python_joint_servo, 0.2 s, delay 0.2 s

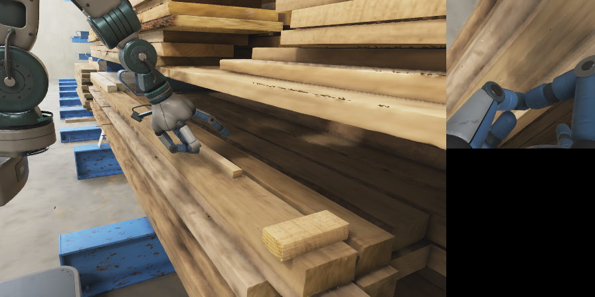R joints 34 -35 1 146 1 4 3, 551 -91 694, 48 -1 -88, 88 -4 48, 68, tips 0 8 146, 20 0 125, 0 95 157, -20 0 125. Torso joints 371. Camera 277 -786 938, 43 85 -30, 89 -45 2
arm.servo_j([0.586, -0.604, 0.022, 2.547, 0.018, 0.072, 0.057])
arm.gripper.move(0.068)
arm.move_thumb(0.000, 0.008, 0.146)
arm.move_index(0.020, 0.000, 0.125)
arm.move_middle(0.000, 0.095, 0.157)
arm.move_ring(-0.020, 0.000, 0.125)
torso.move(0.371)

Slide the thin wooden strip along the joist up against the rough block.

arm.servo_j([0.594, -0.651, 0.026, 2.535, 0.028, 0.093, 0.045])
arm.move_index(0.021, 0.000, 0.125)
arm.move_ring(-0.021, 0.000, 0.125)
